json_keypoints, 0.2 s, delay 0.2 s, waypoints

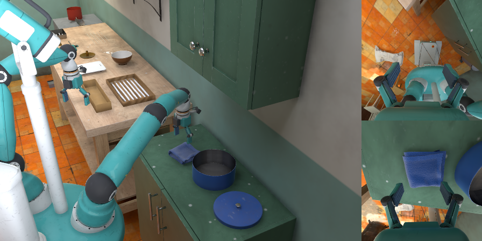R 633 -303 102, 0 0 -100, -52 -85 0, 84. L 434 123 330, 0 0 -100, 0 -100 0, 96. Camera -766 -787 1111, 80 28 -52, 32 -95 -1
{"right": {"points": [632.6, -303.9, 222.4, 660.0, -259.0, 102.6, 605.8, -348.0, 102.2]}, "left": {"points": [434.3, 123.1, 449.8, 434.2, 65.1, 329.8, 434.3, 181.1, 329.8]}}

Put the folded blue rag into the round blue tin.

{"right": {"points": [631.9, -306.9, 210.0, 659.6, -262.1, 90.2, 605.3, -351.0, 89.7]}, "left": {"points": [434.6, 122.6, 449.1, 434.6, 64.6, 329.1, 434.6, 180.6, 329.1]}}
